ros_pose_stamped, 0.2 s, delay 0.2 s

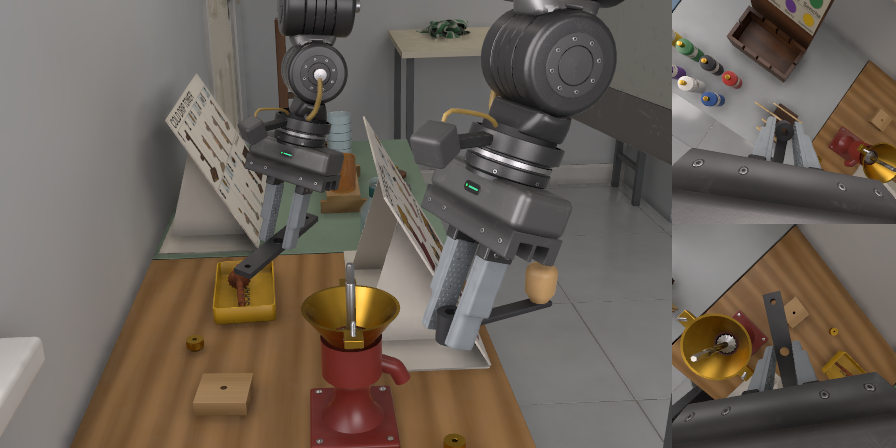R 543 -116 232, 27 8 -96, 73 -67 15, 24. L 478 296 317, 35 7 -94, 19 -98 0, 23. Base. Camera 683 793 618, -21 -90 -38, -97 24 -3
right_pose: {position: {x: 0.5434, y: -0.1157, z: 0.2324}, orientation: {x: 0.902, y: 0.407, z: 0.140, w: 0.019}}
right_gripper: {position: 0.0238}
left_pose: {position: {x: 0.4776, y: 0.2955, z: 0.3168}, orientation: {x: -0.979, y: -0.095, z: -0.178, w: 0.017}}
left_gripper: {position: 0.0233}
base: {forward: 0.0000, left: 0.0000, turn_left: 0.000}

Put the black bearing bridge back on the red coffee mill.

right_pose: {position: {x: 0.4820, y: -0.0353, z: 0.2603}, orientation: {x: 0.780, y: 0.613, z: 0.123, w: 0.023}}
right_gripper: {position: 0.0000}
left_pose: {position: {x: 0.4774, y: 0.2960, z: 0.3169}, orientation: {x: -0.979, y: -0.095, z: -0.178, w: 0.016}}
left_gripper: {position: 0.0000}
